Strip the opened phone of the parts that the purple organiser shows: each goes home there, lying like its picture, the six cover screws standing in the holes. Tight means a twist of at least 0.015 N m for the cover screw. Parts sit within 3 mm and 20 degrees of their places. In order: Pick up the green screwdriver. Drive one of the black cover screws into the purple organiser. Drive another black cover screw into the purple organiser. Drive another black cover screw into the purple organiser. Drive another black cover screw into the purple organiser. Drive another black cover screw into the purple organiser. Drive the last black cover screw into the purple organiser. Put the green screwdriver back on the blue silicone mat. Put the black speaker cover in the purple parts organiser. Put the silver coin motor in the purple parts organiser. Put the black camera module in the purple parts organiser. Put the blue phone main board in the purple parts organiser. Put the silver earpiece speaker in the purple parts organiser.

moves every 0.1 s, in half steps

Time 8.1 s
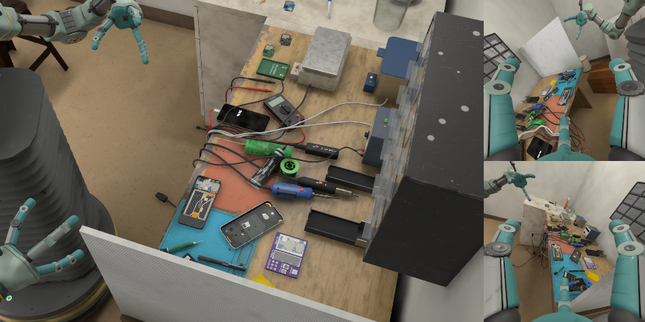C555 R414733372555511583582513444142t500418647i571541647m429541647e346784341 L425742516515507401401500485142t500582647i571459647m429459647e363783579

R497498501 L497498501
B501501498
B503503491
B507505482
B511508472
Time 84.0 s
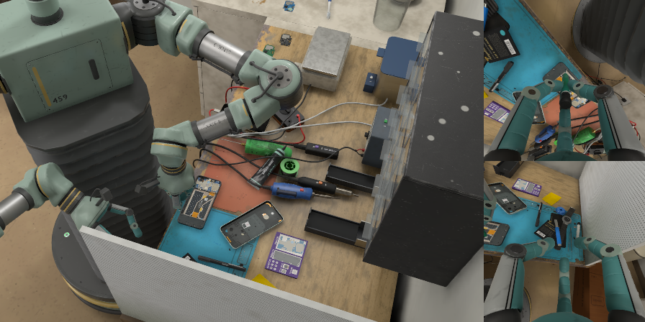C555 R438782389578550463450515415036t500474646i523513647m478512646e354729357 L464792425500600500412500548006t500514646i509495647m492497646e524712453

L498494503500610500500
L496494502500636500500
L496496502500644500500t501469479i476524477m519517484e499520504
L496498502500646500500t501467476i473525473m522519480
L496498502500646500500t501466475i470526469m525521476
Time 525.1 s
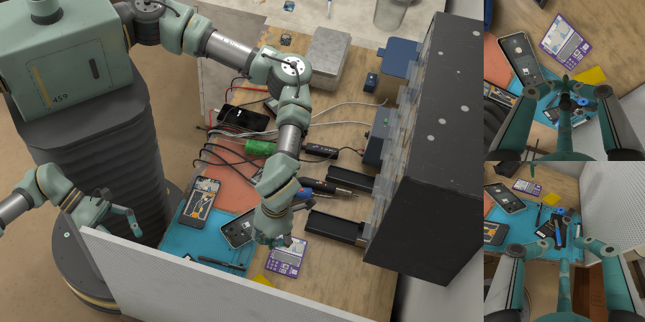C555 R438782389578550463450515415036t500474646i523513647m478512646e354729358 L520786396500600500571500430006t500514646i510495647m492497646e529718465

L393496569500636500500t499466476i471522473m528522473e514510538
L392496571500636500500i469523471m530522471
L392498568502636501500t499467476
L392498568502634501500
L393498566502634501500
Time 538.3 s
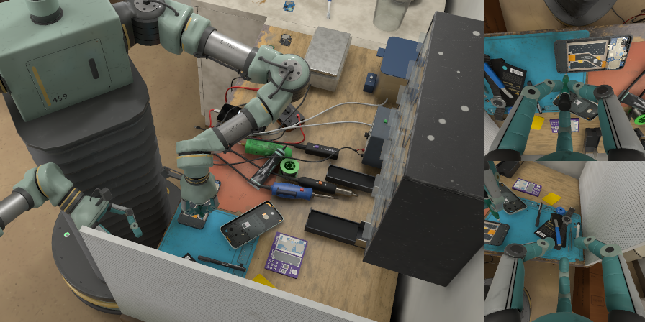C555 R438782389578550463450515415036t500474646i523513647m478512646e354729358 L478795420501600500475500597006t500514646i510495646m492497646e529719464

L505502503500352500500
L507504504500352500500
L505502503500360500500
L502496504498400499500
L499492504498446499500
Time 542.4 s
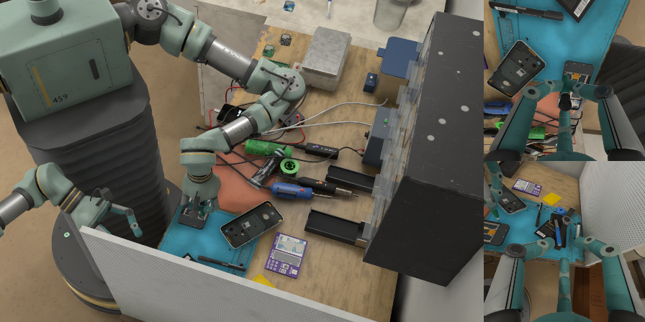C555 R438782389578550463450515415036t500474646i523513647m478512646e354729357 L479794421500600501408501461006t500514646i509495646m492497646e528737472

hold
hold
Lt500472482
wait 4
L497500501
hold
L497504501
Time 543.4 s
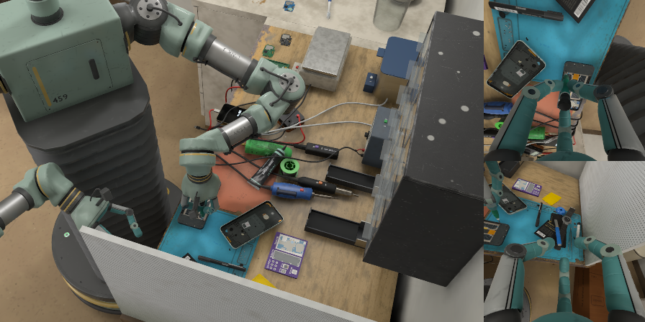C555 R438782389578550463450515415036t500474646i523513647m478512646e354729357 L479794421500600501408501461007t500514646i510495647m492496646e528737471

L499504502500492500500
L499504502498452499500
L499502504498406499500t500471481i477520480m521519481
L497502508500370500500t500469479i473521476m524521478
L497502508500358500500t500467477i470523472m527522474
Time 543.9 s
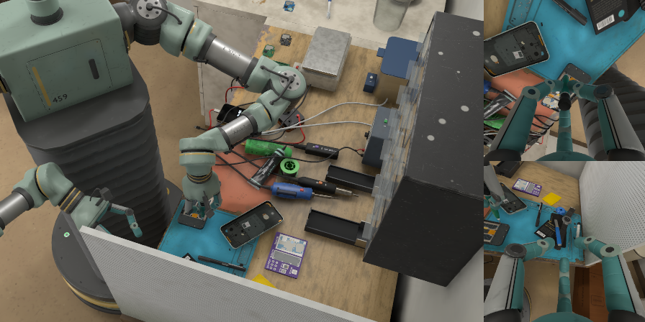C555 R438782389578550463450515415036t500474646i523513647m478512646e354729357 L479794422500600500439500420006t500514646i510495647m492496646e528735471

L495502508500354500500i469523470m529523472e504488498
L496502507500352500500
L493502507500352500500
L494502506500352500500
L492502505500352500500
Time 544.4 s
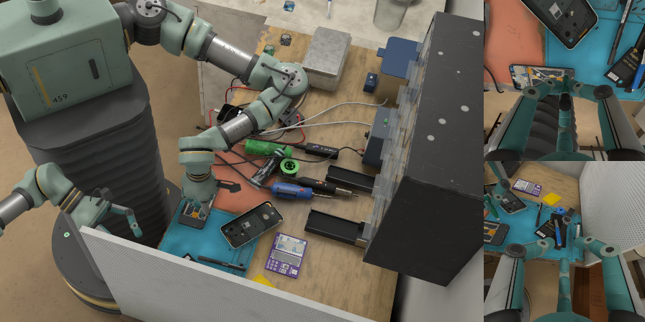C555 R438782389578550463450515415036t500474646i523513647m478512646e354729357 L479794422500600500540500408006t500514646i510495647m492497646e529731470

L492502502500352500500
L492502502500352500500
L493502500500354500500e498492489
L493502500500354500500
L494502498500354500500
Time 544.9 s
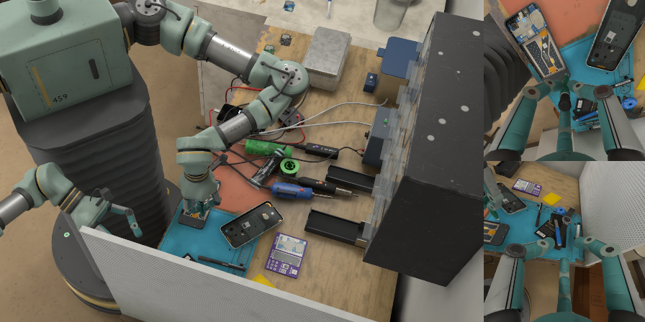C555 R438782389578550463450515415036t500474646i523513647m478512646e354729357 L477794422501600500600499491006t500514646i510495647m492497646e529728468

L495502497500352500500
L497502498500352500500
L498502496500352500500
L499502497499352502500
L501502496499352502500
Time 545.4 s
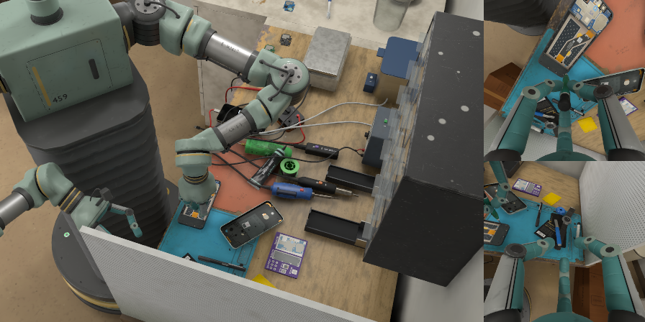C555 R438782389578550463450515415036t500474646i523513647m478512646e354729357 L477794421501600500565499576006t500514646i510495647m492497646e529723466

L501502498499352502500e501492498
L503502499500352500500
L503502499500352500500
L504502501500352500500
L504502501500352500500
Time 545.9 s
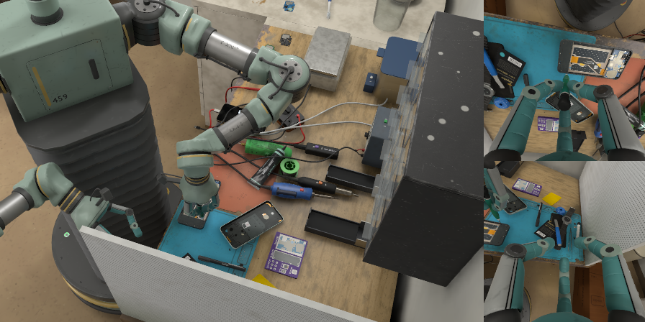C555 R438782389578550463450515415036t500474646i523513647m478512646e354729357 L478794420500600500454500589006t500514646i510495647m492497646e529720465

L505502503500352500500
L505502503500360500500
L502496504498400499500e502492501
L499492504
L498492503
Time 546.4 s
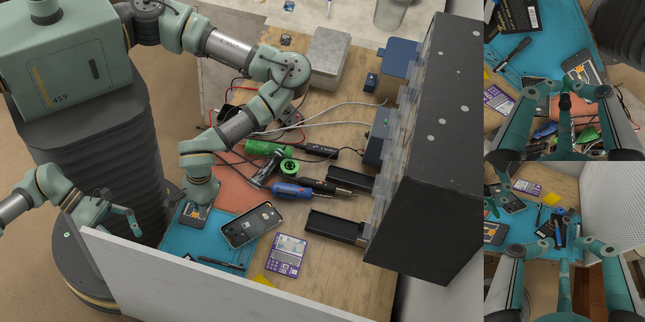C555 R438782389578550463450515415036t500474646i523513647m478512646e354729357 L479794420501600500406500534006t500514646i510495647m492497646e530716464

L498492503500496500500t500471481i475521478m523520479
Lt500474484i479519482m519518484
hold
hold
L497496501500548500500t500472482
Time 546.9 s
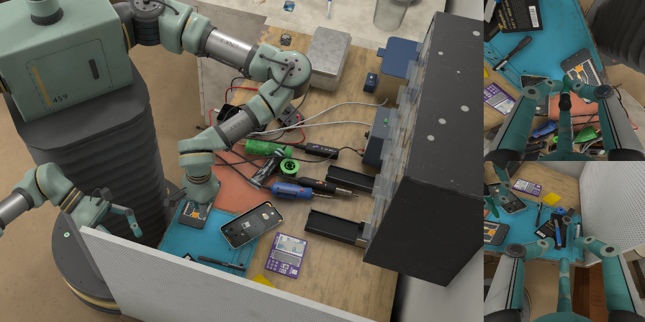C555 R438782389578550463450515415036t500474646i523513647m478512646e354729357 L479794420501600500406500533007t500514646i510495647m492497646e530716464

L496496499500594500500
L494496498500634500500
L493496500500644500500t500470479i475520478m523520479
L492498502500646500500t500467477i472522474m526521475e499524504
L491498503502646501500t500466475i469523470m529523471
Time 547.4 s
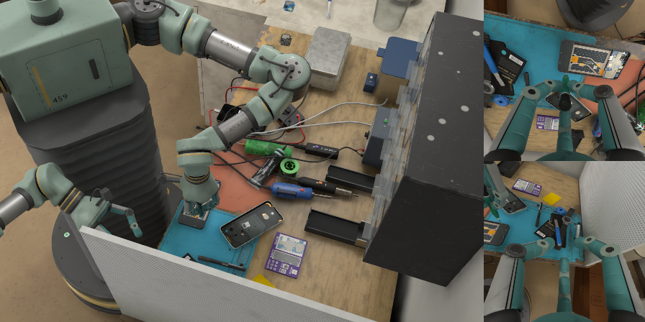C555 R438782389578550463450515415036t500474646i523513647m478512646e354729357 L478793420500600500462500592006t500514646i510495647m492496646e530718465

L492498505500646500500t500467476
L495498504500646500500
L496498507500646500500
L497498508500646500500e497522505
L497498508500646500500e499524509
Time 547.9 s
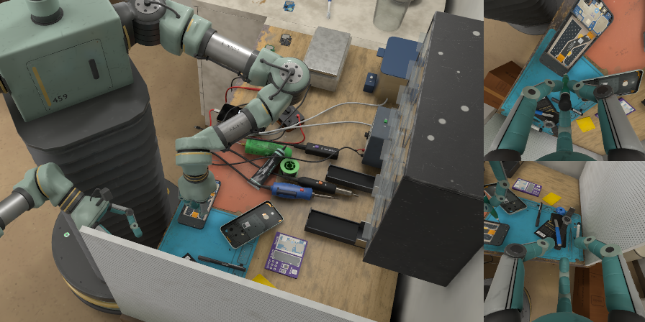C555 R438782389578550463450515415036t500474646i523513647m478512646e354729358 L477793421500600500570500571006t500514646i509495647m492497646e529723466

L498496506500646500500e497526508
L500496507500646500500
L500496507500646500500
L503498507500646500500
L504498505500646500500
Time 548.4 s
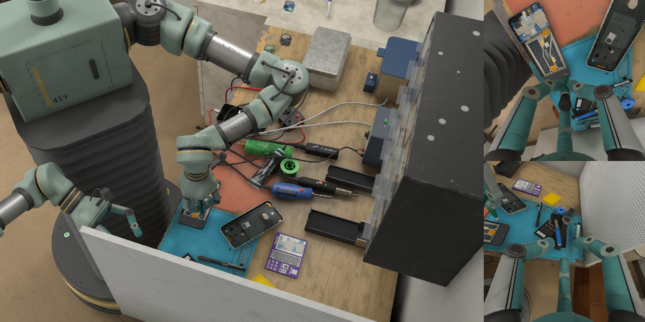C555 R438782389578550463450515415036t500474646i523513647m478512646e354729357 L477793422500600500596500472006t500514646i509495647m492497646e529727468

L505498503500646500500e498524511
L503498502500646500500
L503498502500646500500
L503498502500646500500
L504498501498646499500
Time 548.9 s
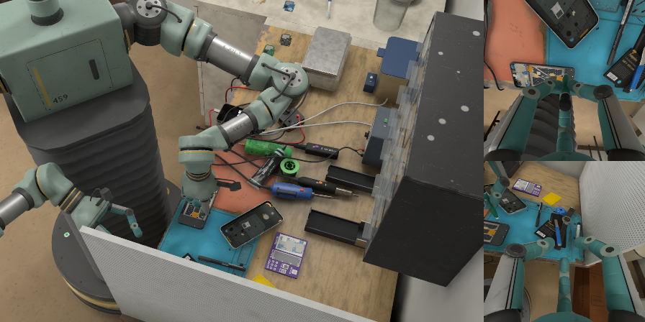C555 R438782389578550463450515415036t500474646i523513647m478512646e354729357 L479793422500600501522501402006t500514646i509495647m492497646e529731470

L504496498498646499500e493528507
L502496497500646500500
L501498496500646500500
L501498496500646500500
L501498496500638500500
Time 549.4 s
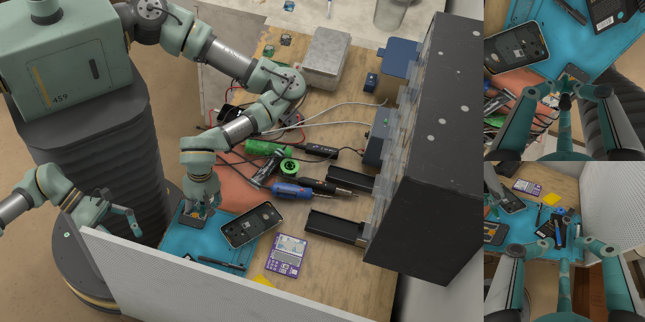C555 R438782389578550463450515415036t500474646i523513647m478512646e354729357 L479793421500600500425500433006t500514646i509495647m492497646e528737472

L499500497500598500500
L498502499500552500500
hold
Lt500471481i475521478m523520479
Lt500474484i479519482m519518483
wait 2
Lt500472482
